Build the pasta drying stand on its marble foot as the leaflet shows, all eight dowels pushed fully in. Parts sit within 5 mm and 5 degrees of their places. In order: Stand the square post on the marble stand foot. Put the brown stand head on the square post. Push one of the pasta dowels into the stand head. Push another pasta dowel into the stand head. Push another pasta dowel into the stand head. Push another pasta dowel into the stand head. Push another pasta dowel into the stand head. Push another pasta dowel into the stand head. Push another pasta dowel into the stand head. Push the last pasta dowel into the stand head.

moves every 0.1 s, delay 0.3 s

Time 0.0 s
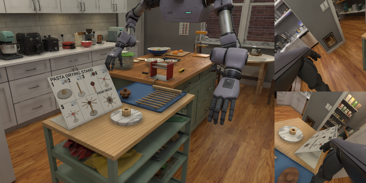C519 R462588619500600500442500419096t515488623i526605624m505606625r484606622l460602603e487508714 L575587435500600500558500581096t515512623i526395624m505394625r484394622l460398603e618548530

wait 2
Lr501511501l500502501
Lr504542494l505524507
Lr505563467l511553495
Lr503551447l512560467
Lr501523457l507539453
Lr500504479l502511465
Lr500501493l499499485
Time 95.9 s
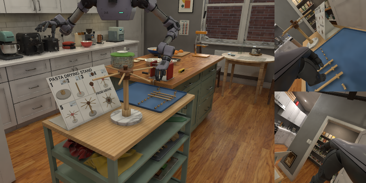C519 R349533624497578438476439425096t515488623i526605624m505606625r484606622l460602603e341532750 L539614637500600500560500580020t515471624i522436626m505436625r489460566l473462559e574528725

L500535500
L500529500
L500522500
L500517500
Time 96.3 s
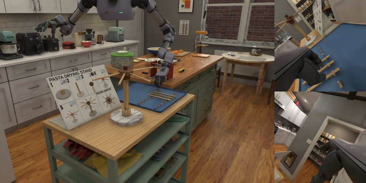C519 R349533624497578438476439425096t515488623i526605624m505606625r484606622l460602603e341532750 L539628638500600500560500580020t515471624i522436626m505436625r489460566l473462559e564539726

L501511499
L501505500
hold
hold
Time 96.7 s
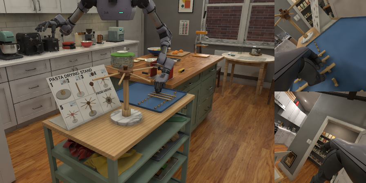C519 R349533624497578438476439425096t515488623i526605624m505606625r484606622l460602603e341532750 L539638638500600500560500580020t515471624i522436626m505436625r489460566l473462559e557545723

hold
L499500500t500499500i500503500m500502500
L499501500500501500500t500495500i499507500m500505500
Lm500505500
Lt500496500i499507499m500506499
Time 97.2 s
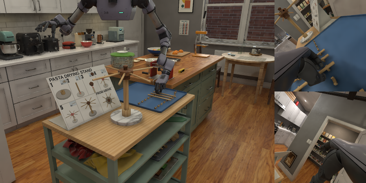C519 R349533624497578438476439425096t515488623i526605624m505606625r484606622l460602603e341532750 L540640638500600500560500580020t515471624i522436626m505436625r489460566l473462559e556545723

Lt500496500i499507499m500506499
Lt500496500i500502499m500505500
Lt500501500m500502500
Lt501494498i500504498m500502499l500500499
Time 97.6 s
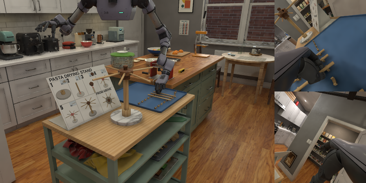C519 R349533624497578438476439425096t515488623i526605624m505606625r484606622l460602603e341532750 L539640638500600500561500580009t515466624i521443626m505442625r489460566l473462559e556545722

Lt502487496i499508498m500504497r500500497l500500497
Lt502482494i499510497m500507496
Lt502484494r500500497
Lt502484494i499511496m500508496r500500497l500500498
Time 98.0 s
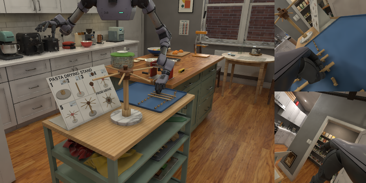C519 R349533624497578438476439425096t515488623i526605624m505606625r484606622l460602603e341532750 L539640638500600500561500580007t515465624i521444625m505444625r489460566l473462559e556545722

Ll500500498
L501498500r500500497l500500498
L501488500r500499497l500500498
L500476499
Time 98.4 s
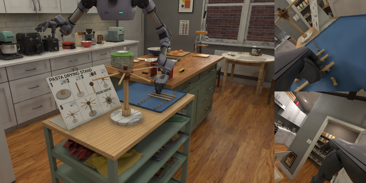C519 R349533624497578438476439425096t515488623i526605624m505606625r484606622l460602603e341532750 L539640638500600500561500580004t515464624i521444626m505444625r489460562l473462556e556545722

L499467495r500499498l500499498
L497462487500499501500m500502500r500499498l500499498
L498463471501497501500t500506503i500499501m500496503r500501508l500500506
L499468455501495501500t500503503i500501501m500499503
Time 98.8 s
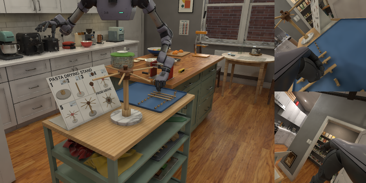C519 R349533624497578438476439425096t515488623i526605624m505606625r484606622l460602603e341532750 L539633637500600500561500580000t515457622i521448624m505450622r488459558l473462554e559543724

L499470445501493501500t500501502m500500502l500501506
L499471443501492501500t500496501
L499473443500491500500t501494498i500504499m500503499
L500481460t501487495i499508497m500506497r500500497l500500498
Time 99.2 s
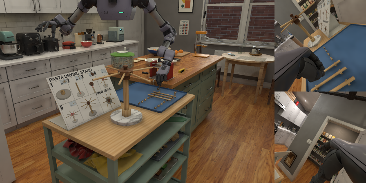C519 R349533624497578438476439425096t515488623i526605624m505606625r484606622l460602603e341532750 L539618623499600501556500583000t515461624i521448626m505448625r489460565l473462558e566539718

L500493486500498500500t501489496i499507498m500505498
Lt500496499i500503499m500501500r500500497l500500497
Lm500501500r500500497l500500498
Lt501497499i500502499m500501500r500499498l500499498
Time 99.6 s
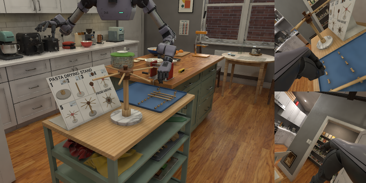C519 R349533624497578438476439425096t515488623i526605624m505606625r484606622l460602603e341532750 L539608603498600501548500588000t515458624i521449626m505451624r489460564l473463558e562544703

L500500500t501497499i500500499m500500499r500499499l500499499
Lt501497499i500499500m500499500r500500502l500500501
Lm500499500r500500503l500500502
Lt500496499i500499500m500501500
Li500497501m500501500r500500501
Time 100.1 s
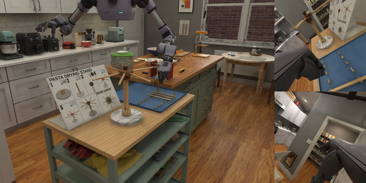C519 R349533624497578438476439425096t515488623i526605624m505606625r484606622l460602603e341532750 L539608603498600501547500588000t514460625i521451625m505451625r489459561l473462555e562544703

L500506509500501500500t500498499i500497500m500499500l500500501
L500514523500504500500t500504500i501494501m500493501r500500501
L501523538500506500500t500510500i501487501m500488501r500500502l500501502
L502528547500507499500t501511499i501486500m500487500
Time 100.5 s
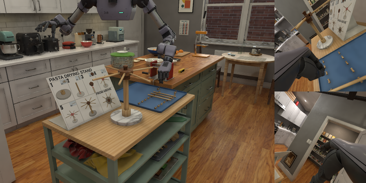C519 R349533624497578438476439425096t515488623i526605624m505606625r484606622l460602603e341532750 L539608604498600501548500588000t514460625i521449626m505450625r489459564l473462557e562544703

L501532554499507499500i501489499
L501533554499507500500t500504500
L501534545499505500500t500501500
L502534528
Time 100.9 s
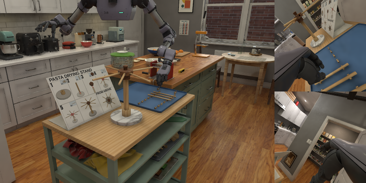C519 R349533624497578438476439425096t515488623i526605624m505606625r484606622l460602603e341532750 L539619621499600501555499583016t515469624i522439626m505438625r489459566l473463559e564542713

L500531513500501499500t500499500
L500525504
L500517501
L501509500
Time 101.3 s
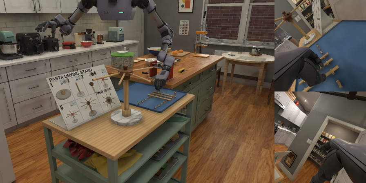C519 R349533624497578438476439425096t515488623i526605624m505606625r484606622l460602603e341532750 L539634637499600500560501580021t515471624i522435626m505436625r489459566l473463559e561541724

hold
L500500499
hold
hold
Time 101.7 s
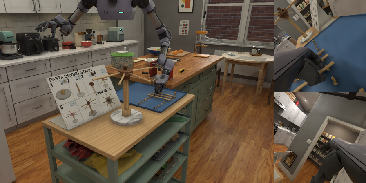C519 R349533624497578438476439425096t515488623i526605624m505606625r484606622l460602603e341532750 L540640638500600500560500580021t515471624i522435626m505435625r489459566l473463559e556545723

Li500502500
Lt500497500i500505499m500504500
Lt500496500i499506499m500505500
Lt500496500i499506500
Lt500496500m500505500
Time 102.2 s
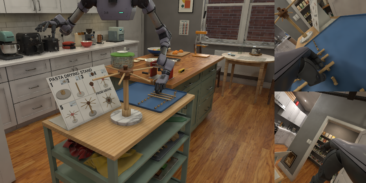C519 R349533624497578438476439425096t515488623i526605624m505606625r484606622l460602603e341532750 L540640638500600500560500580020t515471624i522436626m505436625r489459566l473463559e556545722

Lt500496500i500504500m500505500
Lt500496500i499506500m500505500
Lt500501500i500501500m500505500
Lt501495499i500503499m500502499
